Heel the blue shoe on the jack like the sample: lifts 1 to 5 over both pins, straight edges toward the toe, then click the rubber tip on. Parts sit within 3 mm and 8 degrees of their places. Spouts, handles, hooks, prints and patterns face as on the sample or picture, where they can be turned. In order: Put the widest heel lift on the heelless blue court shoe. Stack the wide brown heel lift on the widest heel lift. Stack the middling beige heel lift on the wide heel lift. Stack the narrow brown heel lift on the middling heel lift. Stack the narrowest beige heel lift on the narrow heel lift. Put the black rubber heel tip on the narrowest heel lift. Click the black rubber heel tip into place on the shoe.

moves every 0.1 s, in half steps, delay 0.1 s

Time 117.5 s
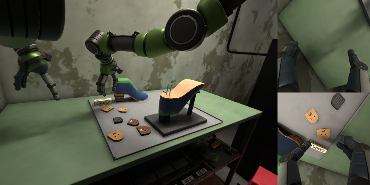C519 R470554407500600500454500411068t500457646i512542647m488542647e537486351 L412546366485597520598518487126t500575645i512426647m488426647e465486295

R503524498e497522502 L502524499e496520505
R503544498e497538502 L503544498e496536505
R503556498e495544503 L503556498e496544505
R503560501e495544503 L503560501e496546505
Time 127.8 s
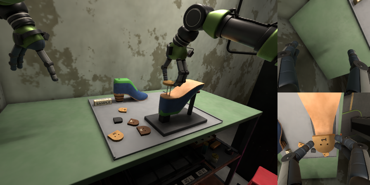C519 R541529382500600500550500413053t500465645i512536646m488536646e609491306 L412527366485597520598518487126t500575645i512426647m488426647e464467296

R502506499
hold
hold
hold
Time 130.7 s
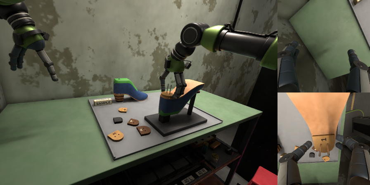C519 R541540382500600500550500413063t500459645i512540646m488539646e610491305 L412527366485597520598518487126t500575645i512426647m488426647e464467296

R454432490
R423456481500504500500
R403496474500512500500
R409530473500534500500
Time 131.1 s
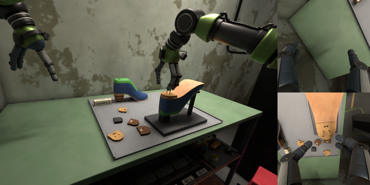C519 R532532380500600500549500413062t500460646i512539646m488539646e607492309 L413527366485597520598518487126t500575645i512426647m488426647e464467296

R429546475500554500500
R453550479500572500500
R466550483501580502500
R476548484501584502500
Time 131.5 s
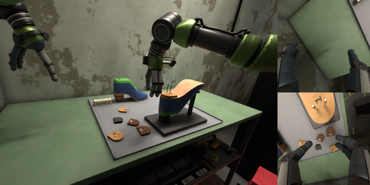C519 R520540376500600500518500402062t500460646i512539646m488539646e599493317 L412527366485597520598518487126t500575645i512426647m488426647e464467296

R479548485501586502500
R483550482500586500500
R485552483500588500500
R489552481500588500500
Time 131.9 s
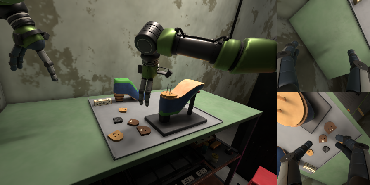C519 R516549374500600500468500405062t500460646i512539646m488539646e591493322 L412527366485597520598518487126t500575645i512426647m488426647e464467295

R493552481500588500500
R497554479500586500500
R503558477500580500500
R510560473500564500500
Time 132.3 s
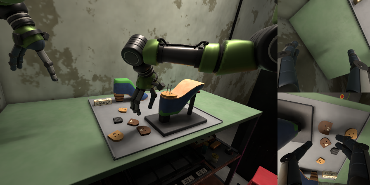C519 R514558370500600500425500434062t500460646i512539646m488539646e581492325 L412527366485597520598518487126t500575645i512426647m488426647e465467295

R518558471500546500500
R517546478500526500500
R512530486
R508514493498504501500
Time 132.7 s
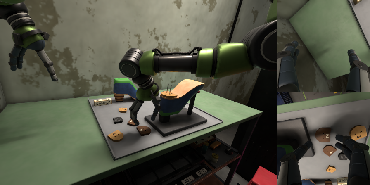C519 R516568366501600501410501456062t500460646i512539646m488539646e578492326 L412527366485597520598518487126t500575645i512426647m488426647e465467295

hold
hold
hold
R503508498
R505518497
